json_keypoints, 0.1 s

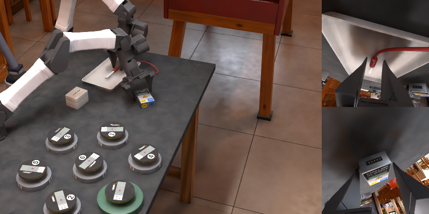R 501 37 24, 49 -26 -83, 75 60 26, 75. L 352 217 19, -20 -44 -87, 96 -27 -8, 35. Camera 906 -1489 1115, -17 79 -59, 98 22 1
{"right": {"points": [441.4, 68.2, 123.2, 465.0, 8.5, 11.3, 536.6, 65.8, 36.1]}, "left": {"points": [375.9, 269.9, 123.9, 378.5, 209.1, 16.9, 325.7, 224.0, 21.3]}}

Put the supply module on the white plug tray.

{"right": {"points": [440.5, 69.1, 123.6, 472.7, 16.1, 14.6, 527.8, 60.3, 34.0]}, "left": {"points": [375.1, 269.9, 123.2, 364.0, 213.2, 17.4, 341.8, 219.5, 18.9]}}
